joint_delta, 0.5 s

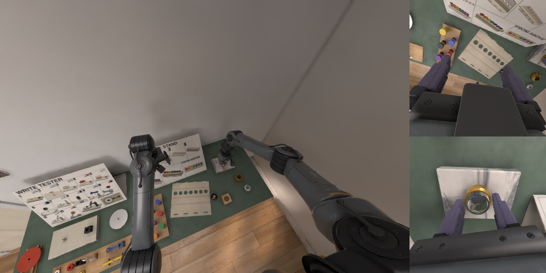R joints 41 36 -59 50 -62 -26 86, 494 -375 890, 0 0 -100, 0 100 0, 51. L joints 34 -13 -21 76 4 -112 21, 561 14 1157, 0 0 -100, 0 -100 0, 94. Torso joints 670. Base. Camera 221 -38 1792, 48 -30 -82, -54 -84 0

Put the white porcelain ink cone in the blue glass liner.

R474553523610461481558501 L499500500502500499500500
